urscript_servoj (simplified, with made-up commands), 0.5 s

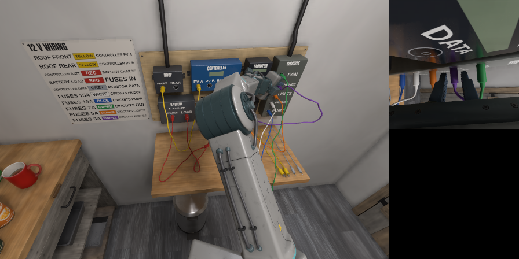R joints -45 46 -54 85 -48 22 17, 778 -12 1180, 73 -59 -36, 14 -38 91, 25. Torso joints 560. Base. Head 15 43. Camera 4 171 1577, 71 18 -68, 25 -97 0
servoj([-0.7889, 0.7977, -0.9446, 1.4908, -0.8301, 0.3900, 0.2961])
rq_move(198)
set_torso([0.560])
set_base([0.000, 0.000, 0.0000])
set_head([0.2536, 0.7506])

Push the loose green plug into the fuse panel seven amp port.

servoj([-0.9890, 0.7266, -1.0986, 1.7245, -0.9281, 0.2914, 0.3710])
rq_move(173)
